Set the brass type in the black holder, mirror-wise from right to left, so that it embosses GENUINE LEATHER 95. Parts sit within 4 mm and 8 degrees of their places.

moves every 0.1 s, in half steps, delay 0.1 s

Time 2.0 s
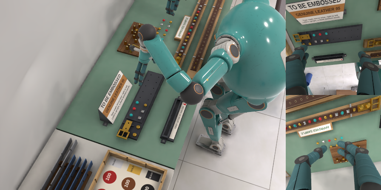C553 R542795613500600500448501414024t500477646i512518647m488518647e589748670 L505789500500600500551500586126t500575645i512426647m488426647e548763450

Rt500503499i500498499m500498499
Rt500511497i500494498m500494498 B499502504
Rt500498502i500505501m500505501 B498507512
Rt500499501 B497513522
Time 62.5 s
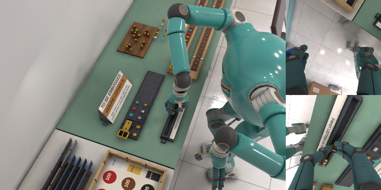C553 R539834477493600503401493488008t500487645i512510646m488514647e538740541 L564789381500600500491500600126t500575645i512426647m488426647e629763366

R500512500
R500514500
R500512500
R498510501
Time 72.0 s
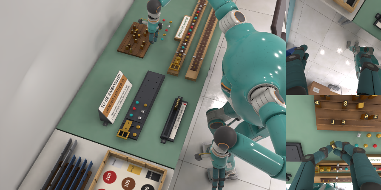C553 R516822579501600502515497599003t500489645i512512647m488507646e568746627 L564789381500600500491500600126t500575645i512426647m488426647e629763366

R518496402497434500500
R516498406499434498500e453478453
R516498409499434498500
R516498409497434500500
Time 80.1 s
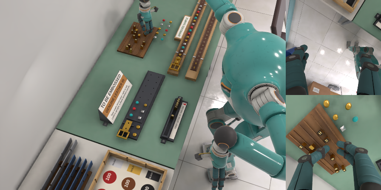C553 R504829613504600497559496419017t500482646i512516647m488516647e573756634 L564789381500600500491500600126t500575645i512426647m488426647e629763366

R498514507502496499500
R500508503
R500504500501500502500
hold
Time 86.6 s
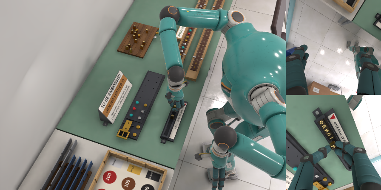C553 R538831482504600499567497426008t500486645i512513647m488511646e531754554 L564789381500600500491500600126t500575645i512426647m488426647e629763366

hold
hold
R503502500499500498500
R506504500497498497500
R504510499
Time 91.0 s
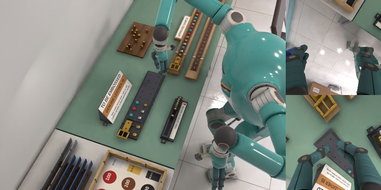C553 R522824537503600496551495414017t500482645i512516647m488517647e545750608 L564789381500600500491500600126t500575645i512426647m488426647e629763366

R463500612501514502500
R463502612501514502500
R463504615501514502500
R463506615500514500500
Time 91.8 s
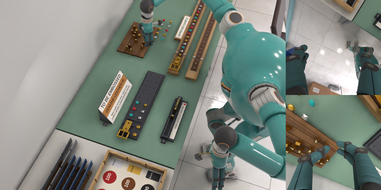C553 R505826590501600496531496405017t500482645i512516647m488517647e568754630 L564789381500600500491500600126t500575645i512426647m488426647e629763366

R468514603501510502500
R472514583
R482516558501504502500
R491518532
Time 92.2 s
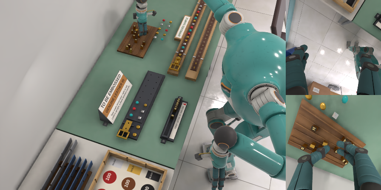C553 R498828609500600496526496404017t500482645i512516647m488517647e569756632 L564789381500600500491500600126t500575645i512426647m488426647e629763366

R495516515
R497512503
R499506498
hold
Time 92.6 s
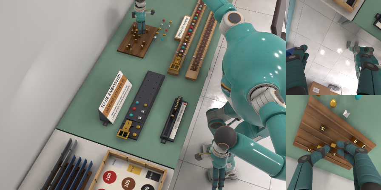C553 R497832614500600496525496403017t500482645i512516647m488517647e568757632 L564789381500600500491500600126t500575645i512426647m488426647e629763366

hold
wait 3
R500508500500502500500
R501516502
R501524502
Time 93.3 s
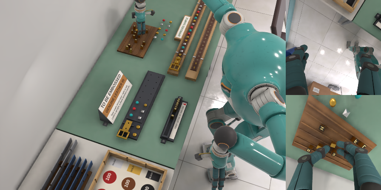C553 R497833614500600496525496403017t500482645i512516647m488517647e568758632 L564789381500600500491500600126t500575645i512426647m488426647e629763366

R500528500
R499524498
R500516500
R500506500498500501500
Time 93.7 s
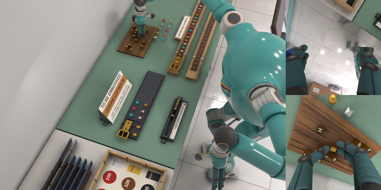C553 R497838614500600496525496403017t500482645i512516647m488517647e567759631 L564789381500600500491500600126t500575645i512426647m488426647e629763366

hold
hold
hold
Rt500505500i500495500m500495500
hold
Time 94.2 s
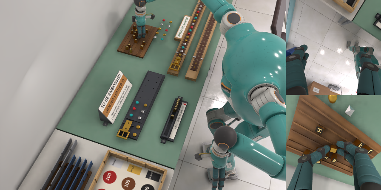C553 R497839614499600495525496403016t500483645i512516647m488516647e567759632 L564789381500600500491500600126t500575645i512426647m488426647e629763366

hold
Rt500503499i500497499m500497499
hold
R498500501t500504498i500497499m500495498
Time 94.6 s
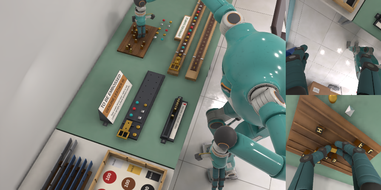C553 R497839614499600495525496403009t500486645i512511646m488513647e567759632 L564789381500600500491500600126t500575645i512426647m488426647e629763366

R500500503t500503499
hold
hold
hold
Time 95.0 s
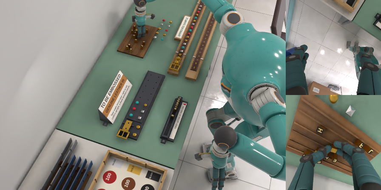C553 R497839614499600495525496403007t500487645i512509646m488513647e568759632 L564789381500600500491500600126t500575645i512426647m488426647e629763366

R501496502
R501486502
R500472500
R499458498500502500500
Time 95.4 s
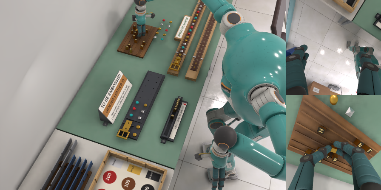C553 R497837614499600495525496403007t500487645i512509646m488513647e568759632 L564789381500600500491500600126t500575645i512426647m488426647e629763366

R504450483500506500500e504482499
R511450455500514497500e506480498
R519460425500522497500e502482496
R525476398502528499500
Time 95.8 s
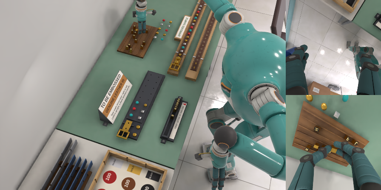C553 R499826608500600496517496402007t500487645i512509646m488513647e569755632 L564789381500600500491500600126t500575645i512426647m488426647e629763366

R529486384500532500500
R532492382500536500500
R530492383500538500500
R529492381499540498500e458484465
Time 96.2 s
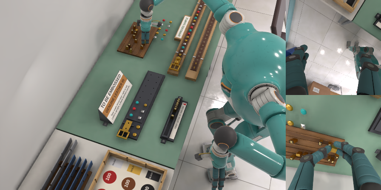C553 R506823580498600497489497401007t500487645i512509646m488513647e564753628 L564789381500600500491500600126t500575645i512426647m488426647e629763366

R529494381499544498500
R530496380499546498500
R532500382499546498500
R530500380500546500500e442484431
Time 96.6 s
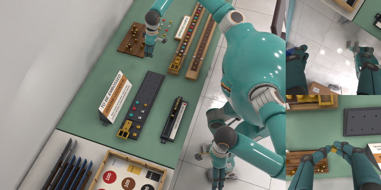C553 R513822553498600498457497410007t500487645i512509646m488513647e553750617 L564789381500600500491500600126t500575645i512426647m488426647e629763366

R532500382500548500500e443482420
R532502382500548500500e446480412
R532504382499548498500
R529504381499546498500
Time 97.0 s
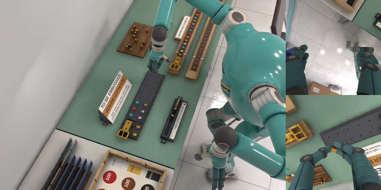C553 R519822531498600500431498427007t500487645i512509646m488513647e544747603 L564789381500600500491500600126t500575645i512426647m488426647e629763366

R532506382498544501500
R532508382498544501500e470490385
R532510382498542501500e479492382
R530510383498540501500e488498383
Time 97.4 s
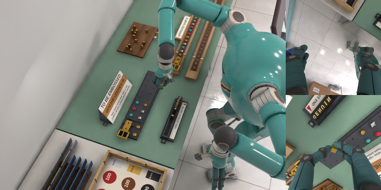C553 R526824505497600501411498454007t500487645i512509646m488513647e535745579 L564789381500600500491500600126t500575645i512426647m488426647e629763366

R531512384498536501500e496502384
R531512384498532501500e503510383
R529514394498528501500e509514396
R524518415499522498500e512516414
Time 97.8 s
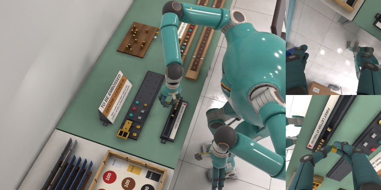C553 R533827477497600502402497481007t500487645i512509646m488513647e534746547 L564789381500600500491500600126t500575645i512426647m488426647e629763366

R515518441499514498500
R508518466498508501500
R504516486498504501500
R502512496
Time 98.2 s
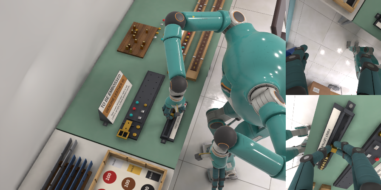C553 R536831468497600502401497489007t500487645i512509646m488513647e536749538 L564789381500600500491500600126t500575645i512426647m488426647e629763366

R500506500
hold
hold
hold
hold
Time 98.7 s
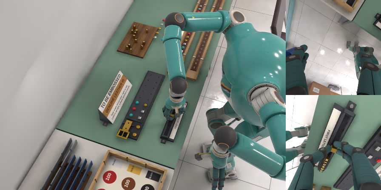C553 R536832468497600502401497489007t500487645i512509646m488513647e536750538 L564789381500600500491500600126t500575645i512426647m488426647e629763366

hold
R500510500501500504500
R500518500502500509500
R500518500
R500514500
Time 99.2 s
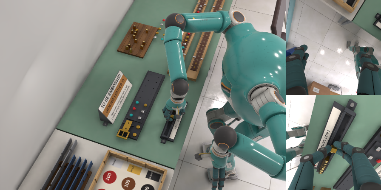C553 R536835468493600503401493489007t500487645i512509646m488513647e536750536 L564789381500600500491500600126t500575645i512426647m488426647e629763366

R500514500
R500512500
R500508500
R501504502
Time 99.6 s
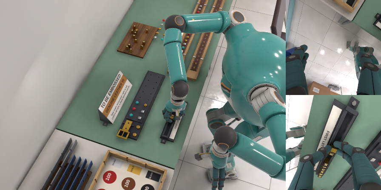C553 R536837468493600503401493489007t500487645i512509646m488513647e536752536 L564789381500600500491500600126t500575645i512426647m488426647e629763366

R502502506
R502500509
R505500512
R507500517
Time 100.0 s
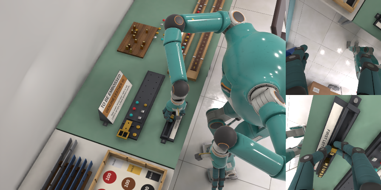C553 R536838469493600503401493489007t500487645i512509646m488513647e535752537 L564789381500600500491500600126t500575645i512426647m488426647e629763366

R507500520
R509500522
R507500520
R505500517
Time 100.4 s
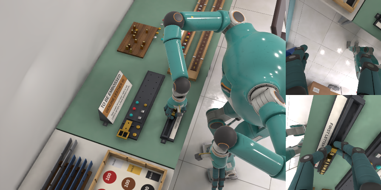C553 R538838474493600502401493489007t500487645i512509646m488513647e535750540 L564789381500600500491500600126t500575645i512426647m488426647e629763366

R504500510
R502500506e503490500
Re503492497
hold
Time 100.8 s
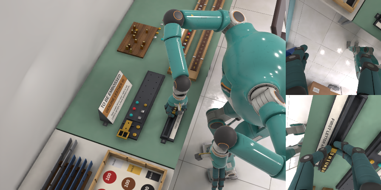C553 R538838476493600503401493489007t500487645i512509646m488513647e534749542 L564789381500600500491500600126t500575645i512426647m488426647e629763366

hold
hold
Rt500501499m500498499
R498500501t500501500m500499500
Rt500498500i500502500m500502500
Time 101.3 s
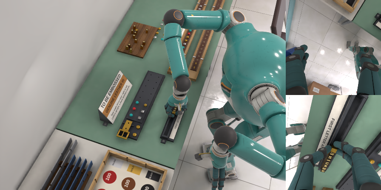C553 R539838476493600503401494489008t500486645i512509646m488514647e534749542 L564789381500600500491500600126t500575645i512426647m488426647e629763366

R498500501501500502500t500497500i500503500m500503500
Rt500496500i500504500m500504500
hold
Rt500499500i500504500m500501500
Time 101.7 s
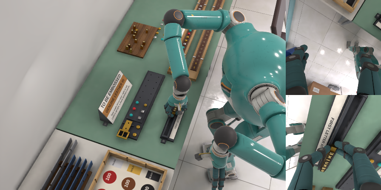C553 R538838476493600503401493489014t500483645i512512646m488517647e535749542 L564789381500600500491500600126t500575645i512426647m488426647e629763366

Ri500504501
hold
Rt500499500
R500494500i500502500
R500486500i500501500
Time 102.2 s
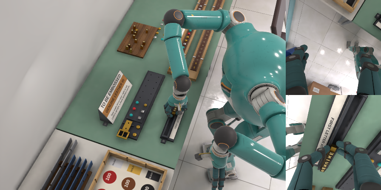C553 R538838476493600503401493489017t500482645i512516646m488517647e535748542 L564789381500600500491500600126t500575645i512426647m488426647e629763366

R497474503
R497460508
R490456528
R478464557
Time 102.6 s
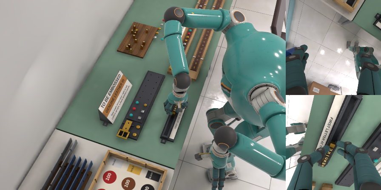C553 R538831478492600503401493488018t500482645i512516646m488517647e535744547 L564789381500600500491500600126t500575645i512426647m488426647e629763366

R469476586e496478589
R461484607499500498500e499484608
R457488615e504492616
R456490616e511498613
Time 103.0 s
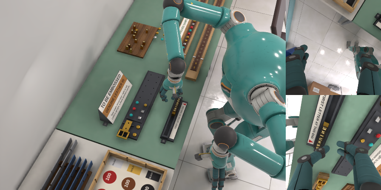C553 R530826497493600502401493489018t500482645i512516646m488517647e535741569 L564789381500600500491500600126t500575645i512426647m488426647e629763366

R457492615e520500610
R457492618502502499500e527504607
R457494618e533508601
R457496615502500499500e538510595
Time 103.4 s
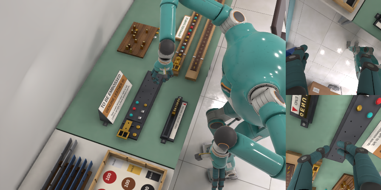C553 R521824523494600502401494489018t500482645i512516646m488517647e541742594 L564789381500600500491500600126t500575645i512426647m488426647e629763366

R456498616e541516589
R457500618e546514582
R457502618e548514572
R459502616500500497500e546518564
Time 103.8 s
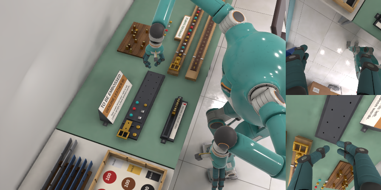C553 R512823548494600502401495489018t500482645i512516646m488517647e551745612 L564789381500600500491500600126t500575645i512426647m488426647e629763366

R457504615e542516554
R457504615e540514545
R459508616e536514538
R459508616
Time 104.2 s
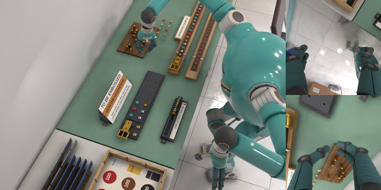C553 R502825574496600501401496489018t500482645i512516646m488517647e559749623 L564789381500600500491500600126t500575645i512426647m488426647e629764366

R457508615500500500500
R457512615
R462514602
R471514582
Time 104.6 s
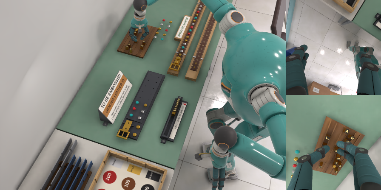C553 R493827599496600501401496490018t500482645i512516646m488517647e563753626 L564789381500600500491500600126t500575645i512426647m488426647e629763366

R479516558e496504498
R488518532
R493516514
R498512504
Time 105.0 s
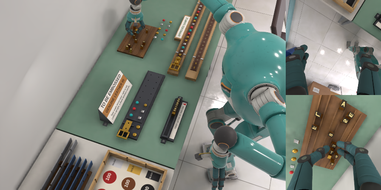C553 R489830610496600501401496489018t500482645i512516646m488517647e562754626 L564789381500600500491500600126t500575645i512426647m488426647e629763366

R498506501
hold
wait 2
R502500499
hold
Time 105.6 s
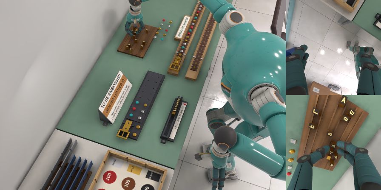C553 R489832610496600501401496489018t500482645i512516646m488517647e561754626 L564789381500600500491500600126t500575645i512426647m488426647e629763366

R500500500
hold
hold
R497508500
R497518500500500497500
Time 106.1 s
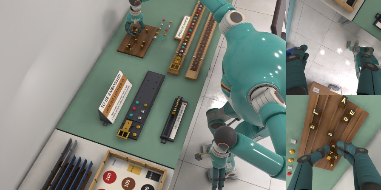C553 R489832610496600501401496489018t500482645i512516646m488517647e562754626 L564789381500600500491500600126t500575645i512426647m488426647e629763366

R498522501
R500522500500500500500
R500518500
R499512498
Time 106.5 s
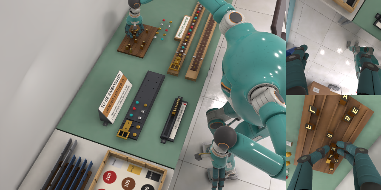C553 R489837610497600501401497489018t500482645i512516646m488517647e560756625 L564789381500600500491500600126t500575645i512426647m488426647e629763366

hold
R500502500
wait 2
Rt500504500i500497500m500494499
Ri500496500
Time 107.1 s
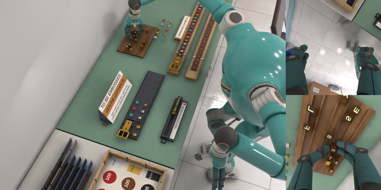C553 R488838610497600501401497489018t500482645i512516646m488517647e560756625 L564789381500600500491500600126t500575645i512426647m488426647e629763366

Rt500504500i500496500
Rt500501500i500499500m500498500
Rt500503499i500499499m500498499
hold
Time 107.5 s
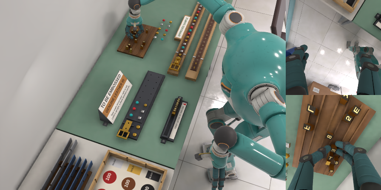C553 R488838610497600501401497489011t500485645i512513646m488513647e560756625 L564789381500600500491500600126t500575645i512426647m488426647e629763366

R502500499t500503499i500498500m500496499
hold
Ri500499500
hold
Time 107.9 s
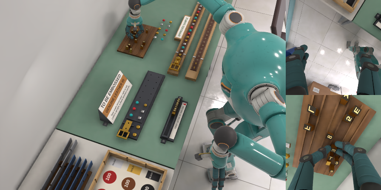C553 R489838610497600501401497489009t500486645i512512646m488513647e560756625 L564789381500600500491500600126t500575645i512426647m488426647e629763366

R503498500t500503499
R503492500
R500480500
R499464498
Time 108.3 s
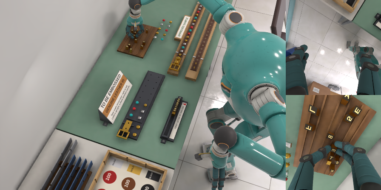C553 R489836610497600501401497489009t500486645i512511646m488513647e560756626 L564789381500600500491500600126t500575645i512426647m488426647e629763366

R500452494500494500500
R510450469500480500500
R519454440502466499500
R525468411503454497500e496480490
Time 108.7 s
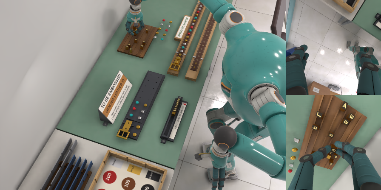C553 R490828607496600501402497483009t500486645i512511646m488513647e562753626 L564789381500600500491500600126t500575645i512426647m488426647e629763366

R531482390500444497500e487478482
R534488382500436497500
R534490385500434497500
R533494389500432497500
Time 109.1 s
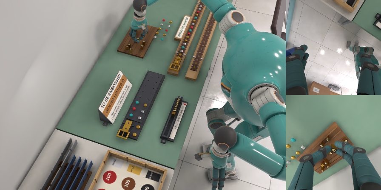C553 R496823585497600501417498444009t500486645i512511646m488513647e560749623 L564789381500600500491500600126t500575645i512426647m488426647e629763366

R531496393500430497500
R531496398500430497500e464490459
R529498403500432497500e464488457
R529498403500432497500e463490452
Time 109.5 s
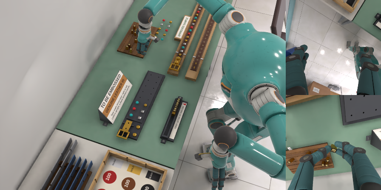C553 R504821559499600501462500407009t500486645i512511646m488513647e551747613 L564789381500600500491500600126t500575645i512426647m488426647e629763366

R529500405500432497500
R527500407499432498500
R527500407499432498500
R529502405499432498500
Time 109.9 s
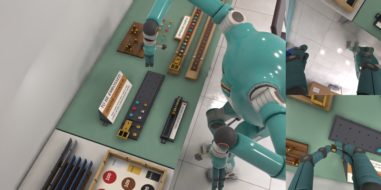C553 R510821541500600501507501400009t500486645i512511646m488513647e544747605 L564789381500600500491500600126t500575645i512426647m488426647e629763366

R529504405497430497500e465504430
R529506405497430497500e468502424
R529506403499432498500e470506420
R531506398497432500500e473510417
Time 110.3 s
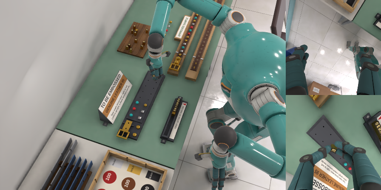C553 R516822520502600500557499418009t500486645i512511646m488513647e537748590 L564789381500600500491500600126t500575645i512426647m488426647e629763366

R532508397497432500500e476516412
R532510392497432500500e481518402
R534512385497432497500e487522397
R536512383496436498500e494524393
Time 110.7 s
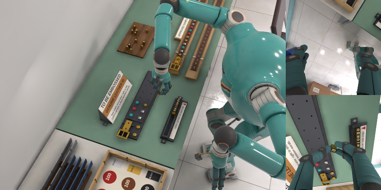C553 R524824494503600500593497463009t500486645i512511646m488513647e531752563 L564789381500600500491500600126t500575645i512426647m488426647e629763366

R536514386497442500500e504520395
R530516404497454500500
R523516429497468500500
R513518457498480501500
